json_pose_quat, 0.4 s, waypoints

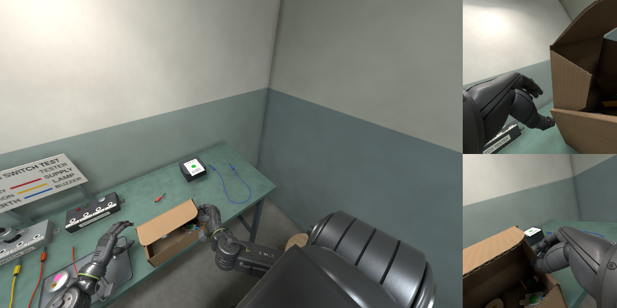R 448 -148 945, 79 42 -45, 52 -84 14, 7, tips 14 30 105, 18 50 105, 4 47 105, -10 43 102, -22 44 92. L 536 83 929, 44 -65 -62, -60 30 -74, 49, tips 12 -7 105, 17 -68 105, 4 -69 105, -11 -70 102, -23 -71 92. Base. Camera 118 -53 1503, 61 -47 -64, -61 -79 0
{"right": {"position": [0.448, -0.148, 0.945], "rotation": [0.085, -0.806, -0.270, -0.520], "gripper": 0.007, "thumb": [0.014, 0.030, 0.105], "index": [0.018, 0.050, 0.105], "middle": [0.004, 0.047, 0.105], "ring": [-0.010, 0.043, 0.102], "little": [-0.022, 0.044, 0.092]}, "left": {"position": [0.536, 0.083, 0.929], "rotation": [0.058, -0.403, 0.805, -0.433], "gripper": 0.049, "thumb": [0.012, -0.007, 0.105], "index": [0.017, -0.068, 0.105], "middle": [0.004, -0.069, 0.105], "ring": [-0.011, -0.070, 0.102], "little": [-0.023, -0.071, 0.092]}, "base": [0.000, 0.000, 0.000]}

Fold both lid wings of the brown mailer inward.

{"right": {"position": [0.486, -0.164, 0.971], "rotation": [0.118, -0.797, -0.404, -0.434], "gripper": 0.056, "thumb": [0.013, 0.004, 0.104], "index": [0.018, 0.076, 0.105], "middle": [0.004, 0.074, 0.105], "ring": [-0.010, 0.073, 0.102], "little": [-0.024, 0.075, 0.092]}, "left": {"position": [0.537, 0.083, 0.929], "gripper": 0.048, "thumb": [0.012, -0.009, 0.105], "index": [0.017, -0.069, 0.106], "middle": [0.004, -0.069, 0.106], "ring": [-0.010, -0.070, 0.102], "little": [-0.023, -0.071, 0.091]}}
